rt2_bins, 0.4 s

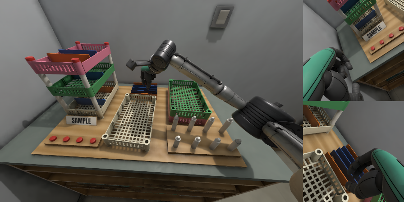R 589 -34 1025, 13 1 -99, 94 31 13, 13, tips 15 33 124, 24 61 126, 6 61 126, -10 40 66, -21 39 60. L 227 446 1112, 0 0 -100, -99 15 0, 19, tips 17 -23 107, 17 -71 107, 7 -44 74, -10 -40 66, -21 -39 60. Base. Camera 149 -9 1295, 76 -9 -65, -10 -99 1

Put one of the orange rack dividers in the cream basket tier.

0 156 130 96 130 138 70 220 128 128 128 128 128 128 128 128 128 128 128 128 128 128 128 128 128 128 128 128 128 205 128 128 128 128 128 128 128 128 128 128 128 128 128 128 128 128 128 128
